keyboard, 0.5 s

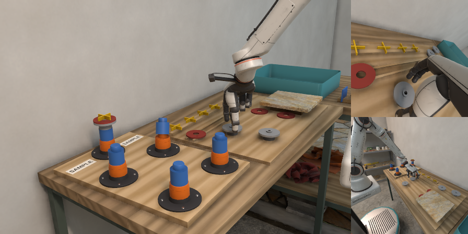R 196 474 1242, 0 100 0, -2 0 100, 91, tips 21 10 177, 34 123 178, 9 122 178, -14 57 94, -30 56 84. Base. Camera 1355, -1 34 94, 100 4 0

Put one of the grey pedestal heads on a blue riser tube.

> f13 x14 thumb 0 4 0 index 0 -5 0 middle 0 -7 0
